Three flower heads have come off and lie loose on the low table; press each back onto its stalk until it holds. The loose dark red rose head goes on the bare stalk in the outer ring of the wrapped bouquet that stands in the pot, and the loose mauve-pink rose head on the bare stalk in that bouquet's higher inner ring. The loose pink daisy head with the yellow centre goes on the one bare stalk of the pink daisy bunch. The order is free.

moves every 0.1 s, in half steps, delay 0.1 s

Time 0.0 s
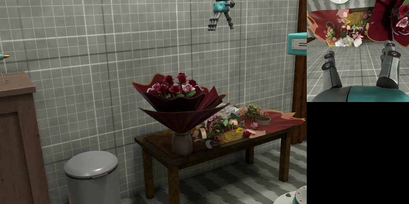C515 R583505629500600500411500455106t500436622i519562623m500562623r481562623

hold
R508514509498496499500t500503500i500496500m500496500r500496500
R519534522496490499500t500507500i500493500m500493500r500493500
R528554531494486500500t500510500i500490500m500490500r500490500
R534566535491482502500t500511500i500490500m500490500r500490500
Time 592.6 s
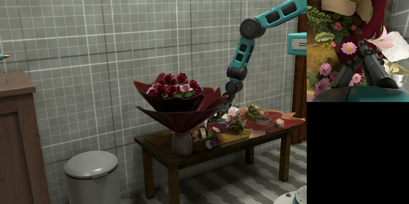C515 R576630639463589529463458583000t500521613i519508631m500527630r481510631

R507488496477536502500m500492500
R509488496476538503500
R510486495474540503500
R510488495475540501500
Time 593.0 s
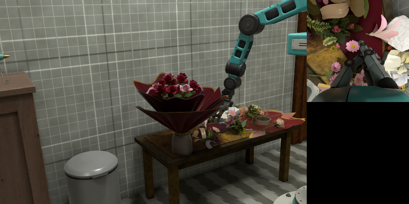C515 R578628638469592522488473595000t500521613i519508631m500528631r481510631

R511490497477538502500
R511492497479534502500
R509492496481528501500
R507494496483524501500
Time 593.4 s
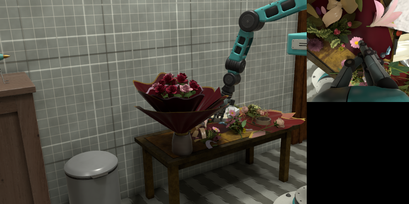C515 R581625637473595514517490598000t500521613i519508631m500528631r481510631

R504496499491514502500
hold
R500500500m500492499
hold
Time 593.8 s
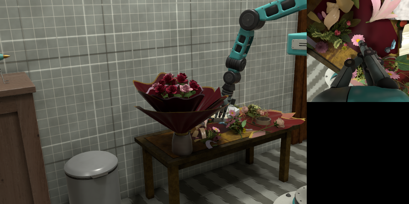C515 R582624636474596510528498596000t500521613i519508631m500528631r481510631

Ri500503500r500499499
Rt500496503i500510501m500498500r500507501
Rt500469516i500525501m500515500r500525501
Rt500439516i500542496m500532495r500548495
Rt500417504i500541494m500534494r500545493
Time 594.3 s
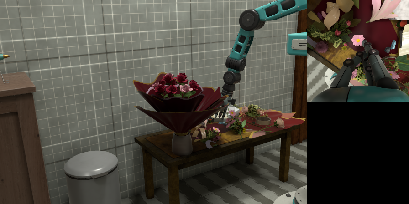C515 R582624636474596510528498596007t500511621i519521632m500533631r481520633

Ri500535491m500529491r500533492
Rt500455491i500521493m500516494r500518494
Rt500477492i500512495m500507497r500512495
Rt500490495i500505498m500501499r500511495
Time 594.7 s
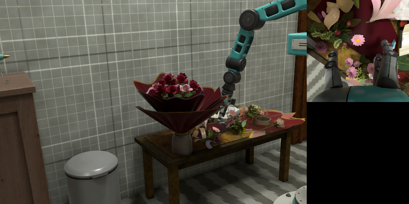C515 R582624636474596510528498596106t500440624i519559625m500566623r481554628

Rt500498499i500501499m500497500r500507495
Rt500504500i500496500m500493500r500502496
Rt500508501i500492500m500491500r500495497
Rt500511501i500490500m500490500r500493498
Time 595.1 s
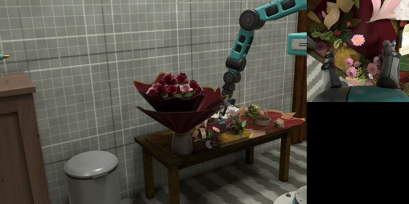C515 R582624636474596510528498596106t500437622i519560624m500561623r481557625

Rt500510500i500490500m500489500r500492499
Rt500509499i500490499m500490499r500491499
Rt500507499i500490499m500490499r500490499
Rt500506499i500490500m500489500r500489500
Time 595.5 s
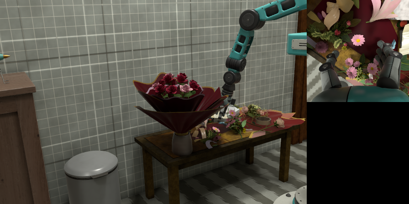C515 R582624636474596510528498596084t500449622i519547623m500548623r481547623

Rt500506499i500489500m500489500r500489500
Rt500507499i500495500m500494500r500495500
Rt500508500i500495500m500495500r500495500
Rt500509500i500495500m500495500r500496500
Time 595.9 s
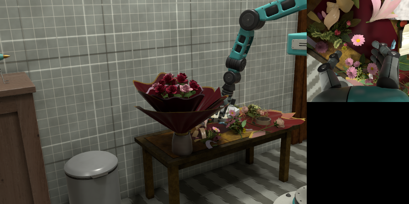C515 R582624636474596510528498596067t500455622i519537623m500538623r481537623

Rt500510500r500496500
Rt500505500i500496500m500495500r500496500
Rt500498500i500499500m500499500r500499500
Rt500499500m500499500r500499500
Rt500503500
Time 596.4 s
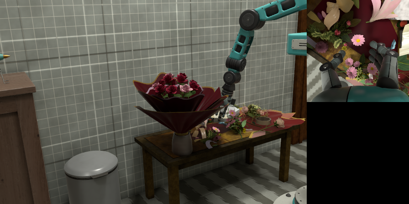C515 R582624636474596510528498596056t500462622i519533623m500533623r481533623

Rt500512499i500495500m500495500r500495500
Rt500501500i500499500m500500501r500499500
Rt500501500i500501500m500501500r500501500
Rt500498500i500502500r500502500
R498502499
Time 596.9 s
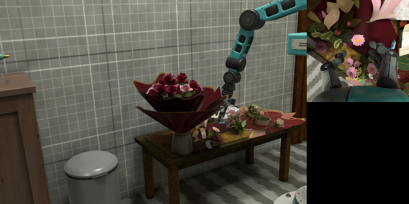C515 R582624636474596510528498596051t500466622i519532623m500532623r481532623

R496512501
R493524502
R493532502
R493534502
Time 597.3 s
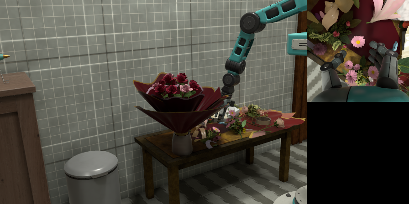C515 R581628637474596510528498596052t500466622i519532623m500533623r481532623

R491534504
R491532504
R493530502
R493524502
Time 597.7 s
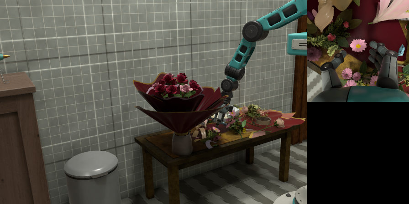C515 R579635637474596510528498596052t500466622i519532623m500533623r481532623

R496518501
R498512501
R498506501
hold
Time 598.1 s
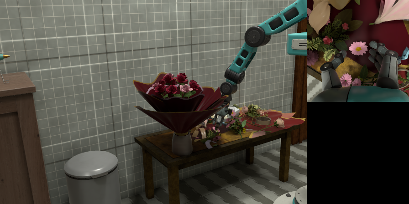C515 R578639638474596510528498596052t500466622i519532623m500533623r481532623

hold
hold
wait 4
R499508504498500499500
R498516506499500498500
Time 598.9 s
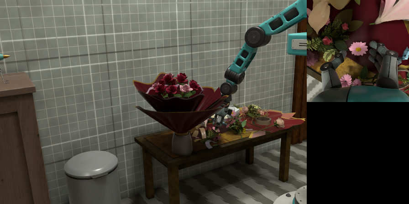C515 R578639638474596510528498596052t500466622i519532623m500533623r481532623

R499516504
R498512501
R498508499
R498504499
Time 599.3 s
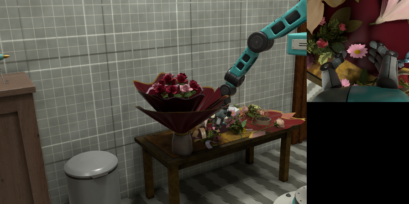C515 R578642639475596509528498596052t500466622i519532623m500533623r481532623

hold
hold
Rt500502500i500498500m500498500r500498500
Rt500505500i500495500m500495500r500495500
hold
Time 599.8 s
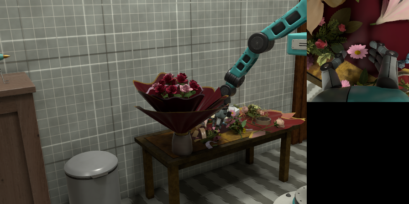C515 R577643639475596509528498596051t500466622i519532623m500533623r481532623

Rt500505500i500495500m500495500r500496500
Rt500502500i500499500m500499500r500499500
Rt500505499i500498499m500497499r500498499
Rt500507498i500498499m500496499r500498499
hold
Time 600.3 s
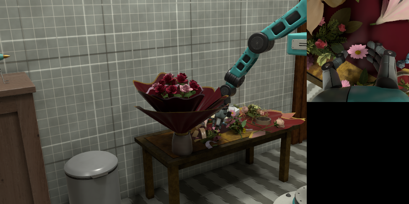C515 R577643639475596509528498596045t500470622i519527623m500530623r481527623

Rt500508499i500497500m500493500r500497500
Rm500492499
Ri500497500m500491499r500497500
Ri500496500m500491499r500497500
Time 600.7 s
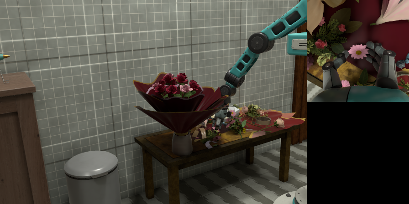C515 R577643639475596509528498596043t500472621i519525623m500530623r481525623

Rm500493499
Rt500504500i500498500m500495500r500499500
Rt500503500i500501500
Rt500502500m500497500r500501500
Rt500501500
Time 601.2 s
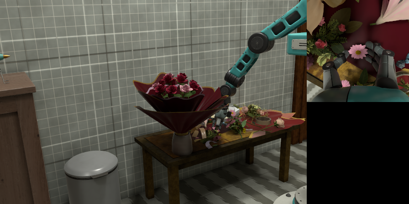C515 R577643639475596509528498596041t500472622i519524623m500529624r481524623

Ri500501500
R500498500t500501500r500501500
R500494500t500500499i500501500m500498499
R500490500t500500499
R499484502t500500499
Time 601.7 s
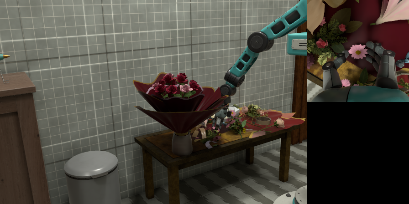C515 R578642638475596509528498596042t500472622i519525623m500529623r481525623

R500482500t500501500m500497500
R500482500t500505500i500498500m500496500r500498500
R500488500t500507500i500497500m500495500r500497500
Rt500507499m500495499
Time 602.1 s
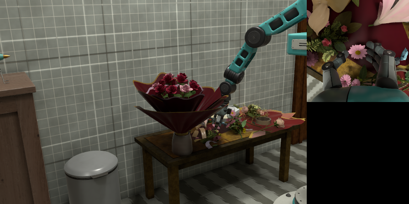C515 R577638639475596509528498596041t500472621i519525623m500528623r481525623

Rt500505499
Rt500503500m500495499r500499500
Rt500502500i500501500m500496500
Rt500501500m500497500r500501500
Rt500501500
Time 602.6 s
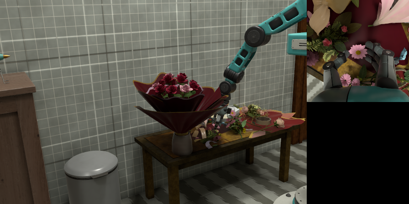C515 R577638639475596509528498596040t500473622i519523623m500528623r481524623

hold
hold
R502480501498498499500t500501500
R504460499499498498500
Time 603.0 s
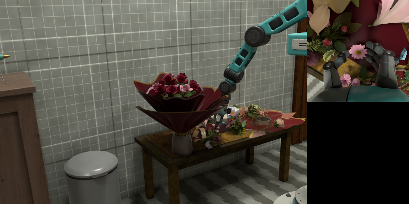C515 R578638638475596509527498596040t500473622i519524623m500528623r481524623

R506452500499496496500
R509454498497496495500
R513456500497496495500t500501500
R517458499497494495500
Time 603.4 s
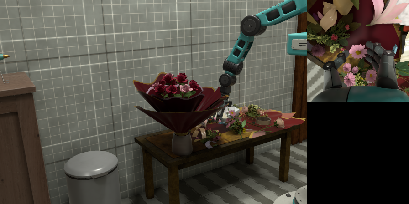C515 R579627638478597507525499597040t500472622i519524623m500528623r481524623

R523462498498494493500
R527466500498494493500m500498500
R532472499498494493500t500501500
R534476497496494493500
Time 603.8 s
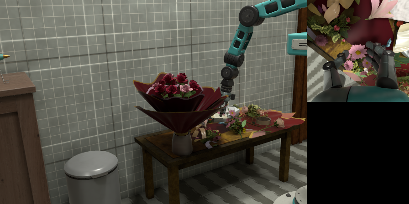C515 R585619638482598505520499598040t500472622i519524623m500528624r481524623

R536480498495494494500
R538484499497494495500
R538488497498494493500
R537492496498494493500
